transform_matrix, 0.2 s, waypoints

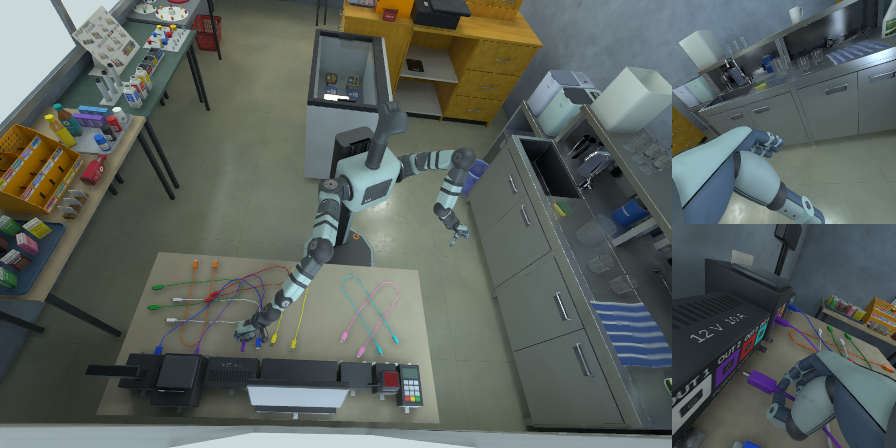R 407 -755 35, 34 -27 -90, -60 -80 1, 0, tips 15 30 90, 16 45 92, 5 37 53, -8 35 48. L 462 313 135, 42 0 -91, 0 -100 0, 81, tips 13 10 103, 18 -89 104, 3 -89 105, -11 -90 102. Base. Camera 755 -703 1336, -43 35 -83, 48 87 12
right matrix: 0.722 -0.601 0.344 0.407 -0.539 -0.799 -0.266 -0.755 0.435 0.006 -0.901 0.035; gripper: 0.000; thumb: 0.015 0.030 0.090; index: 0.016 0.045 0.092; middle: 0.005 0.037 0.053; ring: -0.008 0.035 0.048
left matrix: 0.907 0.000 0.422 0.462 0.001 -1.000 -0.003 0.313 0.422 0.004 -0.907 0.135; gripper: 0.081; thumb: 0.013 0.010 0.103; index: 0.018 -0.089 0.104; middle: 0.003 -0.089 0.105; ring: -0.011 -0.090 0.102
base: 0.000 0.000 0.000

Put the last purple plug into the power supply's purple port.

right matrix: 0.722 -0.600 0.345 0.410 -0.538 -0.800 -0.265 -0.756 0.435 0.006 -0.900 0.035; thumb: 0.015 0.035 0.088; index: 0.017 0.040 0.089
left matrix: 0.907 0.000 0.422 0.461 0.002 -1.000 -0.004 0.313 0.422 0.005 -0.907 0.135
